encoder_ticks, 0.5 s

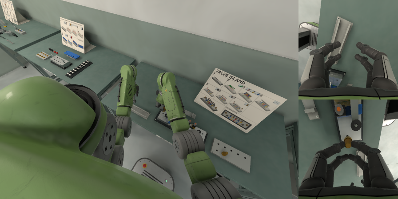R joints -42 26 37 42 131 133 -1, 482 169 125, -1 -1 -100, -100 10 1, 11, tips 18 -14 146, 18 14 147, -18 5 144, -18 -6 144. L joints 28 -11 59 61 125 141 -62, 454 395 101, 0 0 -100, 93 36 0, 38, tips 18 27 147, 18 -27 147, -18 -27 147, -18 27 147. Torso joints 798. Base. Camera 96 41 783, 49 29 -82, 52 -86 0
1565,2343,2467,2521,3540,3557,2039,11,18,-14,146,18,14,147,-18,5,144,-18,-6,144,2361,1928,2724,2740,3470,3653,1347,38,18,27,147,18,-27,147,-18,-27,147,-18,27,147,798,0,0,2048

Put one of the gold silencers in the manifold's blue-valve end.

1565,2352,2396,2538,3600,3466,2098,0,18,0,141,18,-5,137,-18,-6,138,-18,6,138,2362,1929,2724,2739,3470,3654,1347,38,18,27,147,18,-27,147,-18,-27,147,-18,26,147,798,0,0,2048
